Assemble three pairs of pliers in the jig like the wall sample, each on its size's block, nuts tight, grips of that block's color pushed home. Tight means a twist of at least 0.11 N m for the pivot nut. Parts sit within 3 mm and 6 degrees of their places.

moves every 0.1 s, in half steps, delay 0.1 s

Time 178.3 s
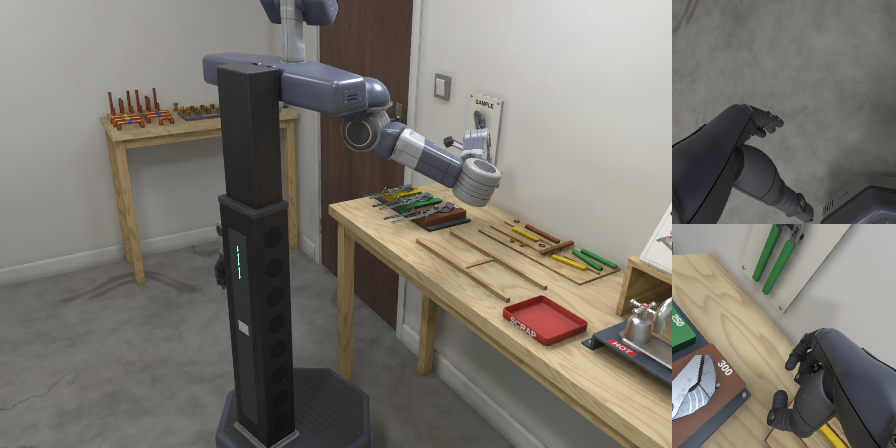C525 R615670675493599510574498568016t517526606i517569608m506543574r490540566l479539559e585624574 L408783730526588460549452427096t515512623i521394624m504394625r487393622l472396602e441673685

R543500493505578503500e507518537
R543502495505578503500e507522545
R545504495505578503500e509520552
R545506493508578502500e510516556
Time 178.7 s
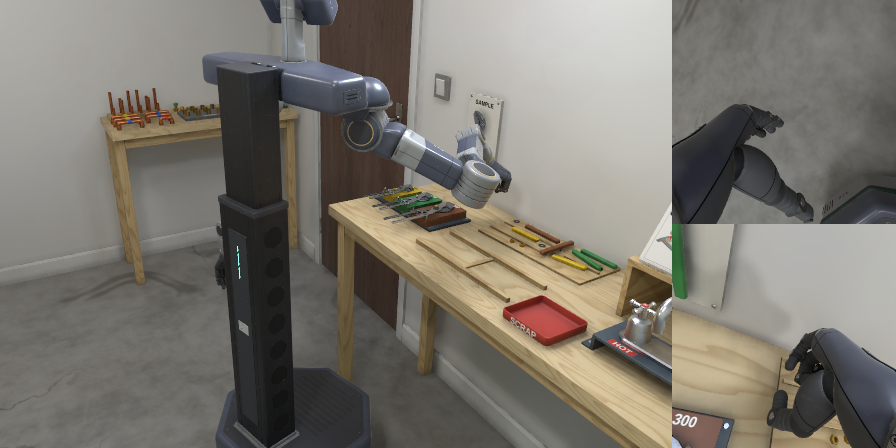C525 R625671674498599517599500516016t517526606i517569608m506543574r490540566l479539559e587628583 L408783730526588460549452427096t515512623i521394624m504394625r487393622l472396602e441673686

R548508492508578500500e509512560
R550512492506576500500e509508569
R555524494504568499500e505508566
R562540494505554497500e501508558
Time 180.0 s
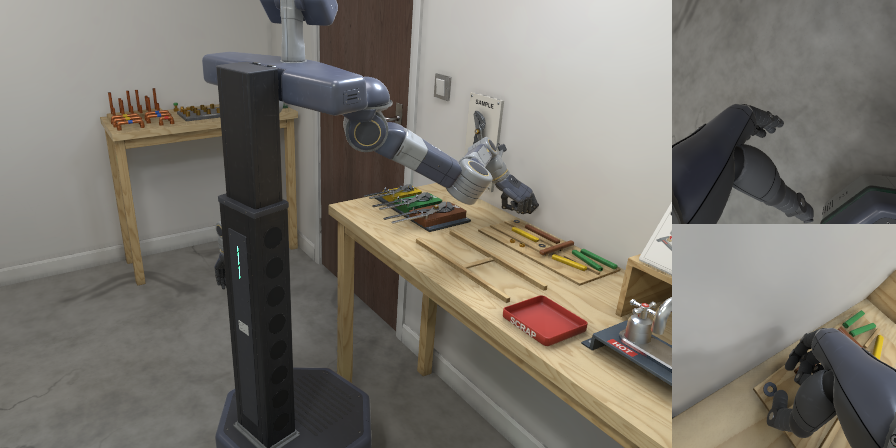C525 R645685672512597520585500448016t517526606i517569608m506543574r490540566l479539559e588632602 L408783730526588460549452427096t515512623i521394624m504394625r487393622l472396602e441673685

Re521454499
Re520450501
Re517452505
Re513460506
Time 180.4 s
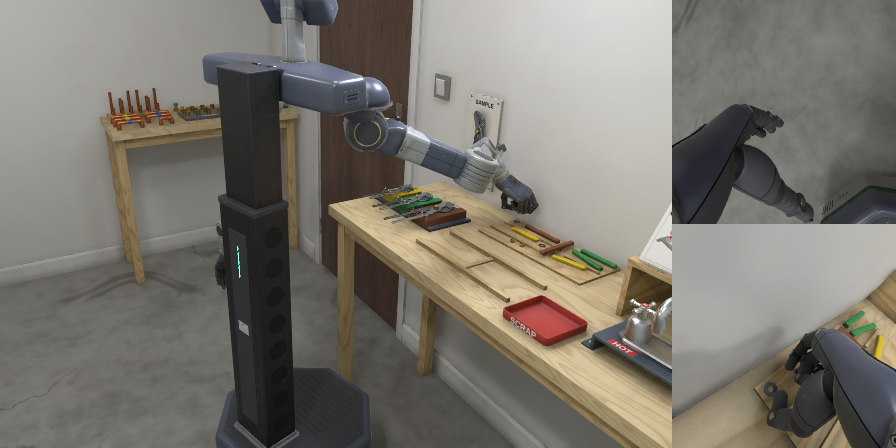C525 R645684672513597520585500448016t517526606i517569608m506543574r490540566l479539559e592622601 L408783730526588460549452427096t515512623i521394624m504394625r487393622l472396602e441673685

hold
hold
hold
R500502500
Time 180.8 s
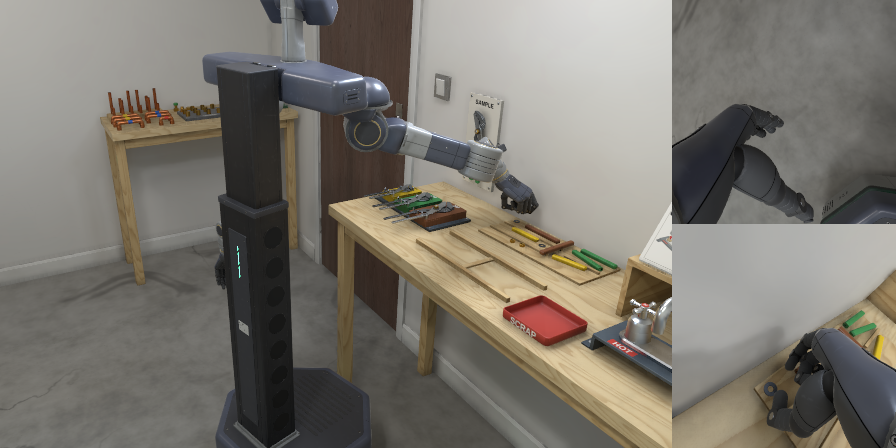C525 R645684672512597520585500448016t517526606i517569608m506543574r490540566l479539559e593619602 L408783730526588460549452427096t515512623i521394624m504394625r487393622l472396602e441673686

R501520504
R502538507502500501500
R501542504
R498536501
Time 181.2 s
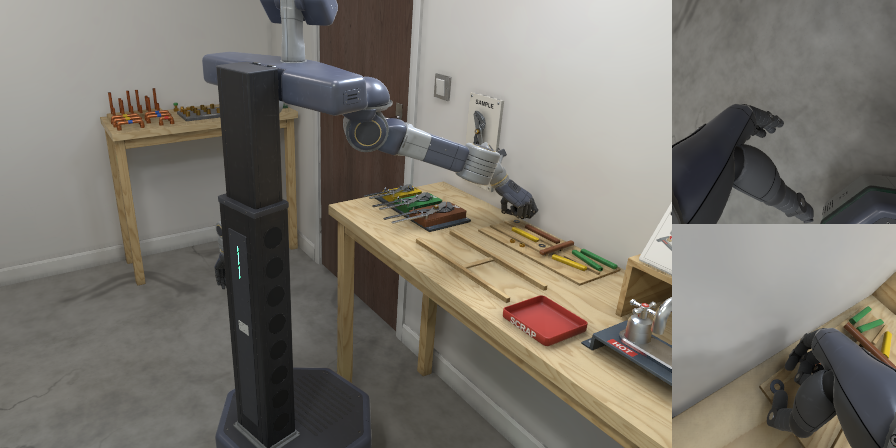C525 R646691673512597521585501448016t517526606i517569608m506543574r490540566l479539559e592623604 L408783730526588460549452427096t515512623i521394624m504394625r487393622l472396602e441673686

R498520499e498504508
R499506498
hold
Rt501504500i501496500
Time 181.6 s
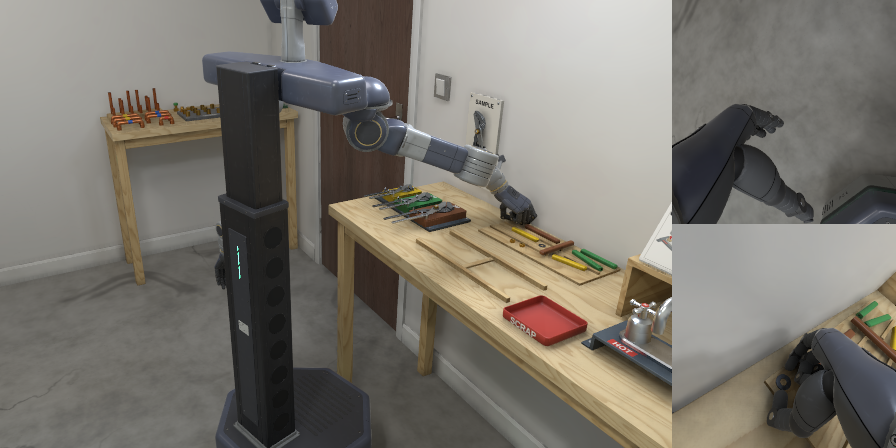C525 R645694673512597521585500448015t517526606i517568608m506543574r490540566l479539559e591624605 L408783730526588460549452427096t515512623i521394624m504394625r487393622l472396602e441673686

Ri501495500
Rt500504500
Ri500495500
Rt500502500i500495500
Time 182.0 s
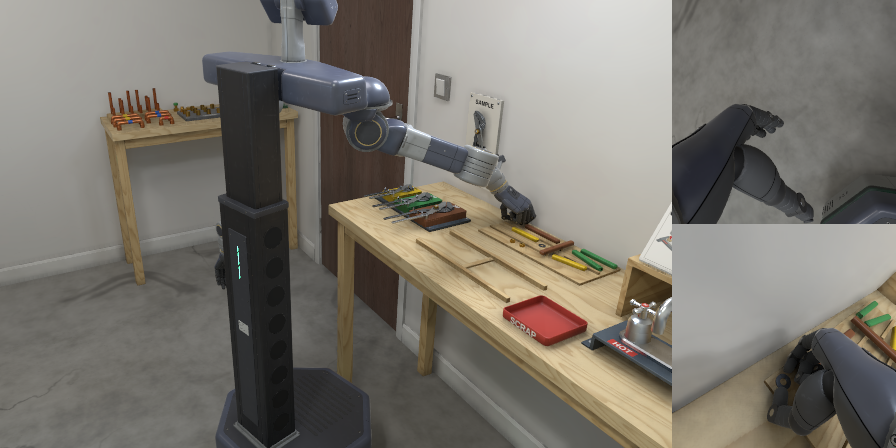C525 R645694673512597521585501448008t517530606i518562608m506543574r490540566l479539559e591624605 L408783730526588460549452427096t515512623i521394624m504394625r487393622l472396602e441673686

Rt500502500
Rt500503500i500495500
Rt500501499i500499499
Rt500503498i500497498m500500497r500500498l500500498
R498502499i501497498r500500497
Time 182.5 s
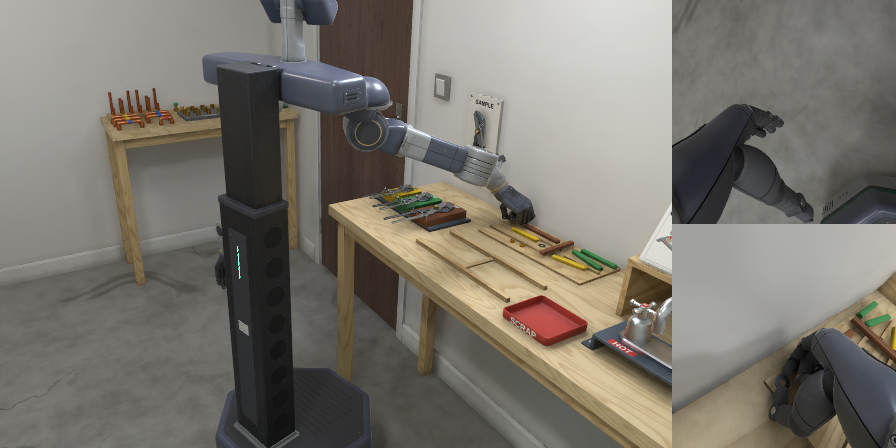C525 R645694673512597521585500448007t518531606i518561608m506543573r490540565l479539559e591624605 L408783730526588460549452427096t515512623i521394624m504394625r487393622l472396602e441673686

Rt500502499i501496499m500500497l501500497
Rt500502499m500500497r500500497
Rt500503499i501495498m500500497r500500497l501501498
Rm500500497l500500498
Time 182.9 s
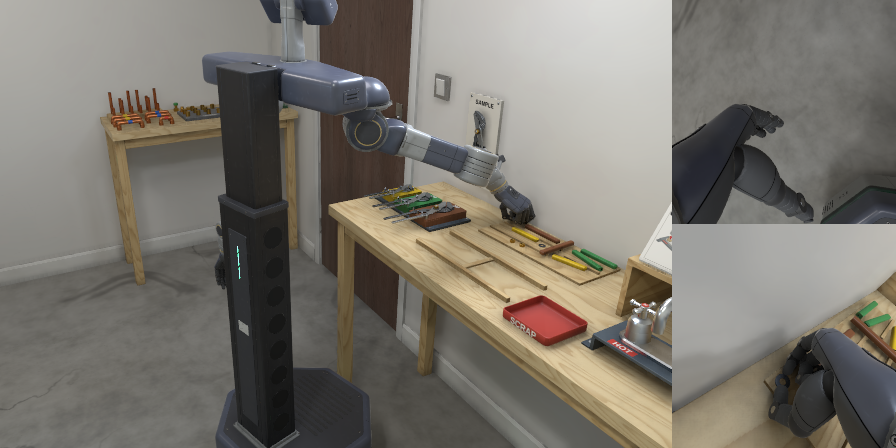C525 R645694673512597521585500448006t518531606i518561608m506544569r490540562l479540556e591624605 L408783730526588460549452427096t515512623i521394624m504394625r487393622l472396602e441673686

Rm500500497r500501498l500500498
Rm500500497r500501498l500500498
Rm500501498
hold
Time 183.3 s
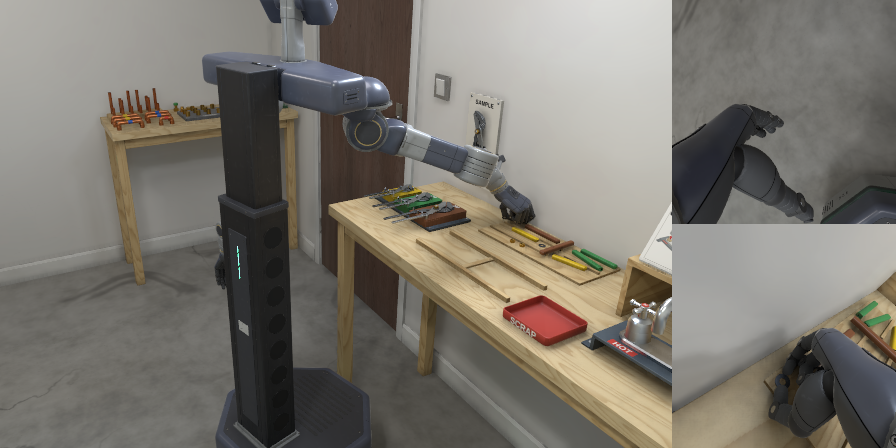C525 R645694673512597521585500448007t518531606i518561608m506544565r491541559l479540553e591624605 L408783730526588460549452427096t515512623i521394624m504394625r487393622l472396602e441673686

Rm500501499r499501499l500501499
R500496500
R500472500
R496440501r500501499
R477420508t500501499i500496499m500500501r500501500e512464495
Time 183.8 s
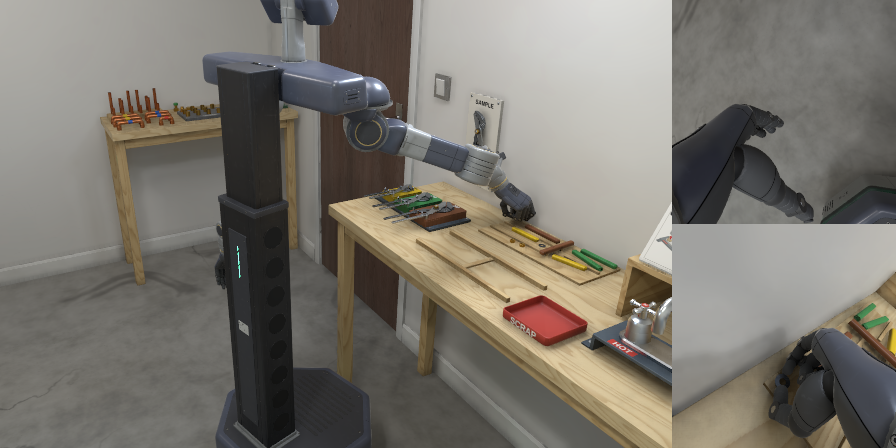C525 R645688673512597521585501448007t518531607i518561608m506545565r490541558l478541553e592621603 L408783730526588460549452427096t515512623i521394624m504394625r487393622l472396602e441673686

R455414521m500499502r500500501l500500501e511462505
R433430536500494500500r500500502e507472512
R416450544500486500500m500499502l500499502e504480516
R409468548500464500500t500502498i501496498e503486505
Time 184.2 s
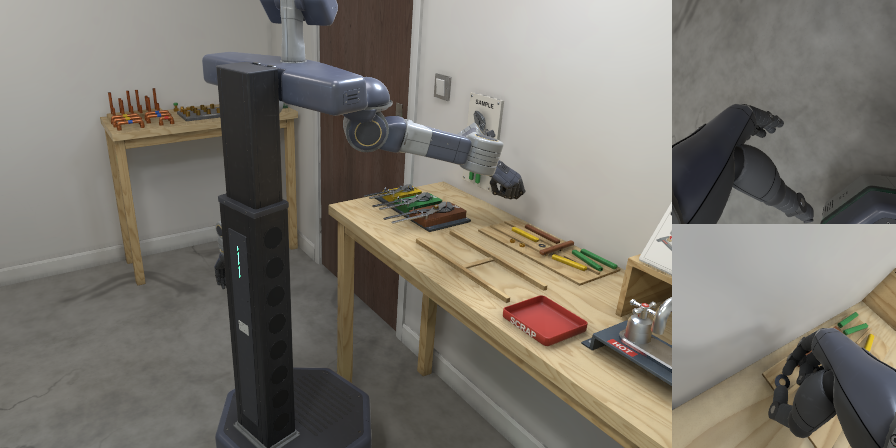C525 R632673680511597522588500452006t518531607i518561609m506544567r490542560l478541554e594615605 L408783730526588460549452427096t515512623i521394624m504394625r487393622l472396602e441673686

R409480548500440500500l501500500e503488490
R414490545499428502500t499503498i501495497m500501499r500500499e502492476
R418494543499424502500t499502498e501494471
R423498542500422500500t499503498l500500499e501494473
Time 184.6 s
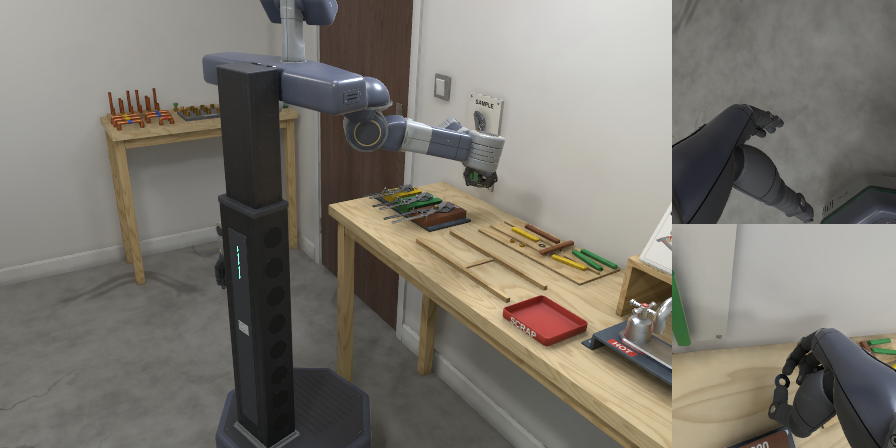C525 R613670691499597524600501500007t518531607i518561609m506544566r490542559l479541554e594613601 L408783730526588460549452427096t515512623i521394624m504394625r487393622l472396602e441673686

R427498541500422500500m500500499r500500499e502490478
R428500539502422501500m500500499e502486486
R430498539502422501500r500501499l500501499
R430498539499422502500m500500499r500501499
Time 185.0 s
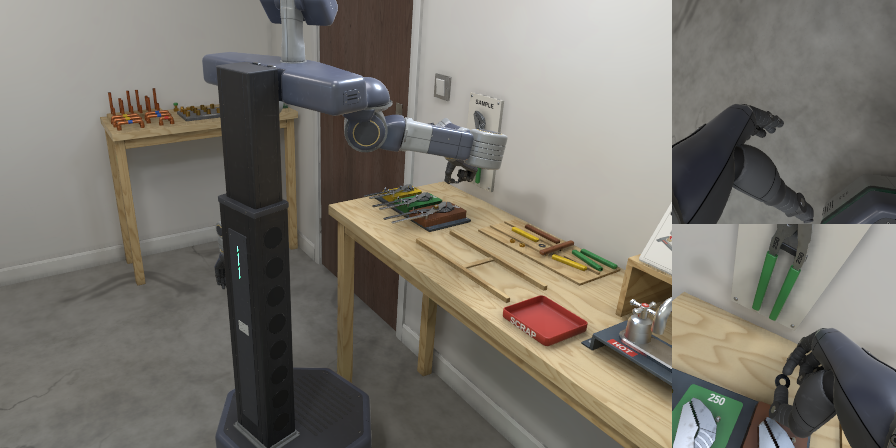C525 R596670700487597519583500556007t518531607i518561608m506544565r490542558l478541553e595610598 L408783730526588460549452427096t515512623i521394624m504394625r487393622l472396602e441673685

R430498539499422502500e504480518
R427500541502422501500e503482528
R426498545502424501500e500498539
R419500547502424501500e496514555
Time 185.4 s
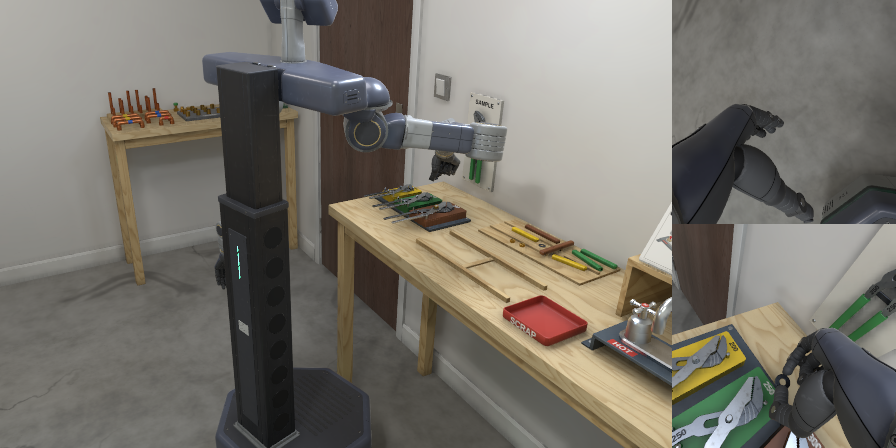C525 R578670711477597507532501595007t518531607i518561608m506544565r490543558l478541552e595607604 L408783730526588460549452428096t515512623i521394624m504394625r487393622l472396602e441673686

R413504549502424501500
R413516549500432500500t500502499i501496498
R418530545500446500500i501495498m500500501l501499501
R443542528502468501500t500503498e480536551
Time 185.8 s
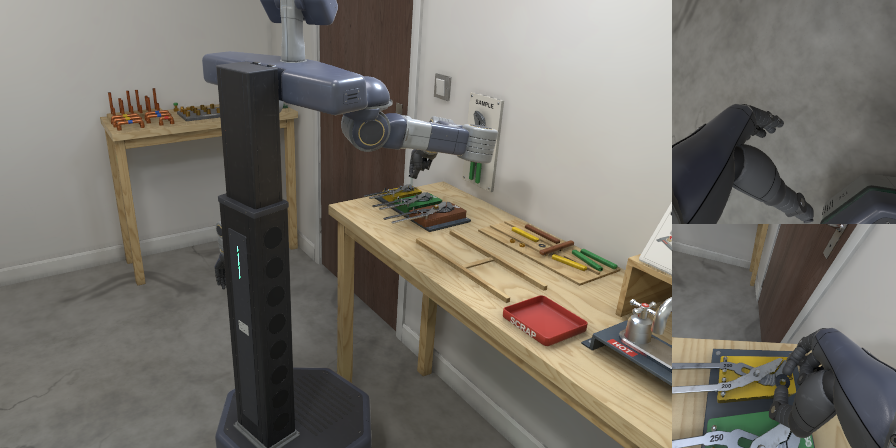C525 R560675721476597496487501599007t518531607i518561609m506544565r490543558l478541553e592615620 L408783730526588460549452427096t515512623i521394624m504394625r487393622l472396602e441673686

R470542513i501494497l501500500
R489526501m500500499
Rt500502499i501496498m500500499
Rm500500501r500499501l500500501
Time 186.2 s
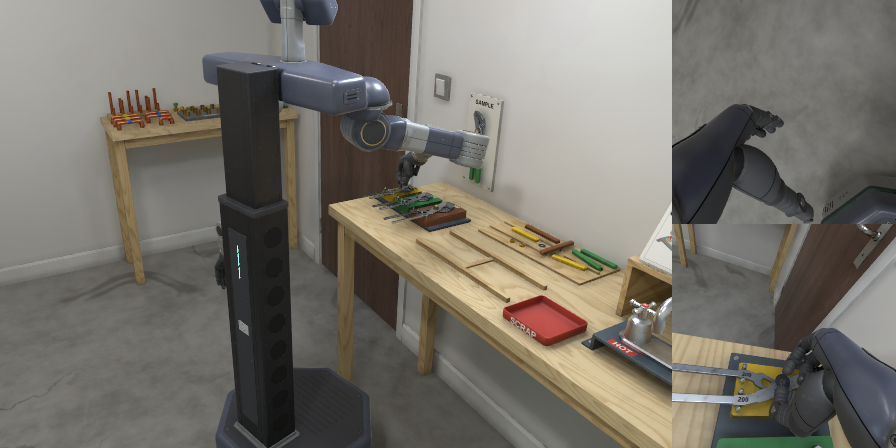C525 R558680722476597496485500599007t518531607i518561609m506544565r490543558l479541553e590618623 L408783730526588460549452427096t515512623i521394624m504394625r487393622l472396602e441673686

Rr500499502
R499500498m500500502l500499502
R501508498503500497500i500496498m500500502
R501516496503500495500
